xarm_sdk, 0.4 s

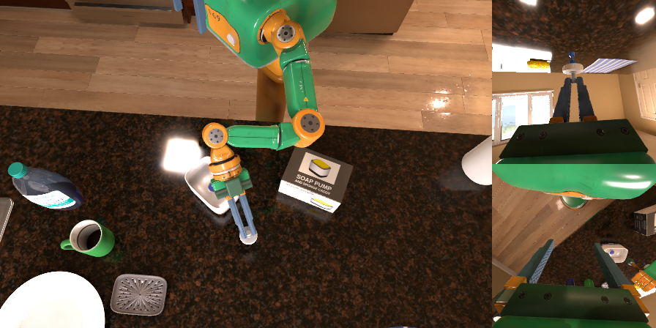R 228 12 1258, 0 0 -100, 0 100 0, 80. L 424 440 1073, 27 78 -56, -94 33 1, 11. Camera 534 564 1842, -26 -30 -92, -76 65 0
right.set_servo_cartesian([228.2, 12.4, 1257.6, -180.0, 0.0, -180.0])
right.set_gripper_position(850)
left.set_servo_cartesian([424.3, 439.9, 1072.6, 179.5, 55.8, -109.9])
left.set_gripper_position(117)

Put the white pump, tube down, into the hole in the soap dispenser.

right.set_servo_cartesian([228.0, 12.7, 1257.6, -180.1, 0.0, -180.0])
left.set_servo_cartesian([415.0, 374.9, 1073.8, 178.8, 55.4, -103.5])
left.set_gripper_position(0)
